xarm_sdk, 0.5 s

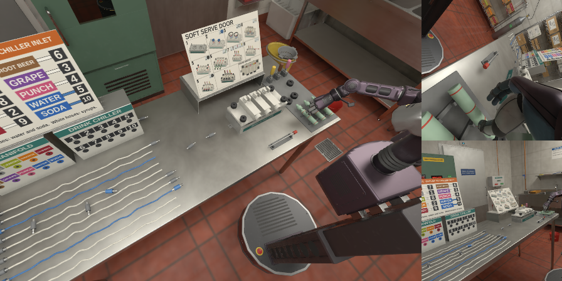R 461 -184 890, 33 9 -94, -25 97 0, 35, tips 13 16 104, 20 63 105, 5 64 106, -8 34 55, -18 32 50. Base. Camera -32 552 1703, 48 -18 -86, -29 -96 4
arm.set_servo_cartesian([461.0, -184.1, 890.4, 179.8, 19.8, -165.7])
arm.set_gripper_position(370)
arm.move_thumb(12.5, 15.6, 104.2)
arm.move_index(19.7, 63.0, 104.8)
arm.move_middle(5.1, 63.5, 105.6)
arm.move_ring(-8.1, 33.8, 55.3)
arm.move_little(-18.0, 32.5, 50.0)
base.move(0.0, 0.0, 0.0)

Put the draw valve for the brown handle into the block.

arm.set_servo_cartesian([459.4, -184.3, 869.1, 179.8, 19.8, -165.3])
arm.set_gripper_position(369)
arm.move_thumb(12.5, 15.4, 104.2)
arm.move_index(19.7, 62.7, 104.8)
arm.move_ring(-8.1, 33.8, 54.6)
arm.move_little(-17.9, 32.5, 50.1)
base.move(0.1, 0.2, 0.0)
